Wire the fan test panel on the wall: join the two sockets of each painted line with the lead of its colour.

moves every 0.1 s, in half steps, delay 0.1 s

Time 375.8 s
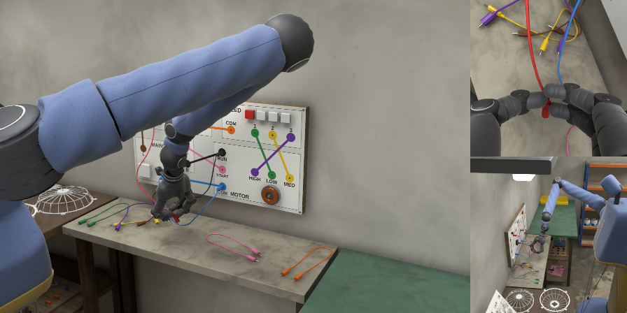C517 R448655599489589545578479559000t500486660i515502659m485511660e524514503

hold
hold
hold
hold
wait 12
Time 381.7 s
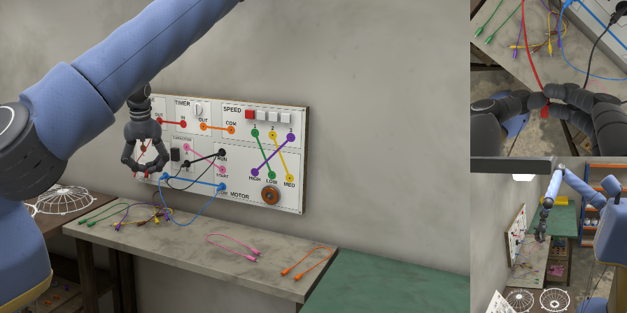C517 R431612594502599514600496508000t500487660i515502659m485510660e497476513

R488410518486594508500e478486508
R492428516490598506500e492498506
R494438514492598506500e502504504
R496442512494598508500e510510500
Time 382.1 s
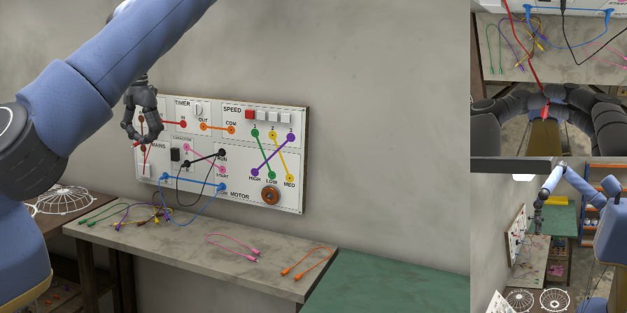C517 R428591598500600500576500436000t500487660i515502659m485510660e491471514

R496442512496598508500e516512494
R498446512498598508500e522516492
R500452512500596508500e526520490
R504466510500594508500e530524489
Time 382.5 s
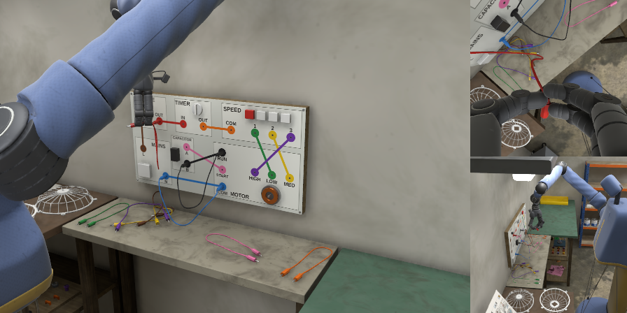C517 R428580601494600500521501402000t500487660i515502659m485510660e494473512

R506478510502594506500e530526491
R510490512504594504500e530528493
R514500510504594504500e528530495
R514502510504592504500e524528494
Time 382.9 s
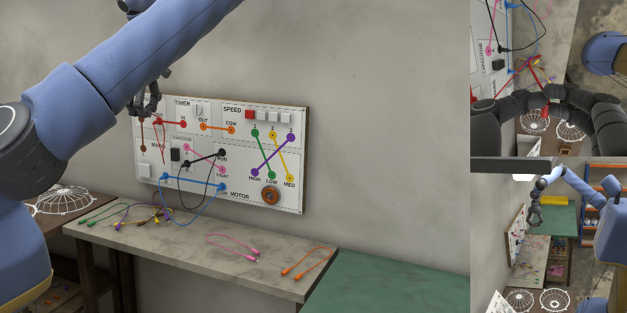C517 R430575604492599506450501413000t500487660i515502659m485510660e501478510

R514502510504592504500e518522498
R514504510506594502500e510518506
R514506512506594500500e504516510
R516516514506590500500e498518518
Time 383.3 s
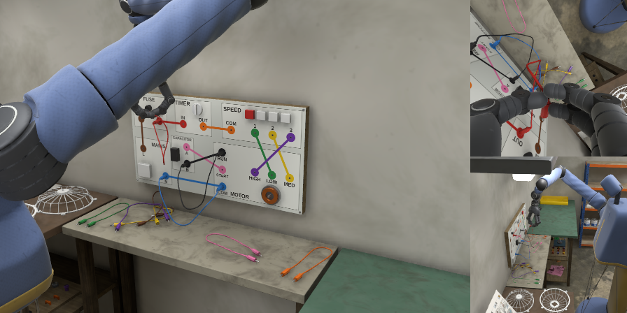C517 R434576606496599514405501468000t500487660i515502659m485510660e504482510

R520530518508588500500e496520524
R525540528508574498500e480494520
R533542547506550498500e460464515
R533532555504526500500e454456513
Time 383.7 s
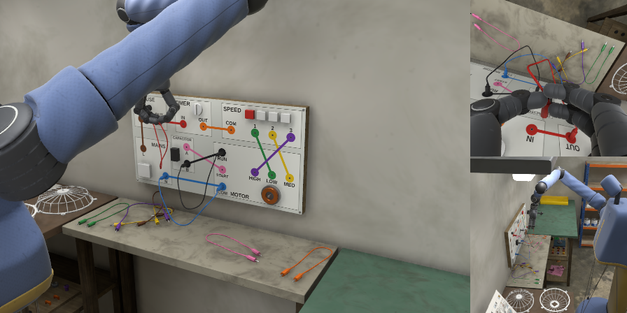C517 R440583611507598518405501531000t500487660i515502659m485510660e501483514

R525518546502510500500e468472513
R515508528e486494512
R508502510
R500498502502500500500t500525481i500482488
